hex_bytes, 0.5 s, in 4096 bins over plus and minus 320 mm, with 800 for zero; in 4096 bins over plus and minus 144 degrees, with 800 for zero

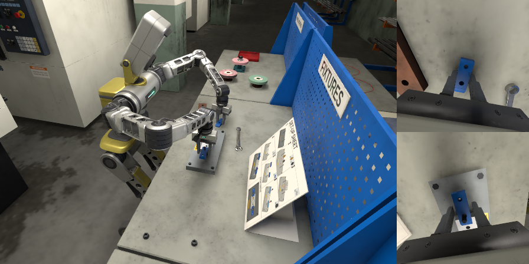R 39 728 847, 0 100 0, -97 0 24, 42. L 148 783 1196, 0 100 0, 88 0 -48, 28. Base. Camera 797, 1 59 81, 100 -2 0

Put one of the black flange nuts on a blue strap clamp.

9D687C73080280178A9EE6BE82C6487FE7FE7C4FFF800800800
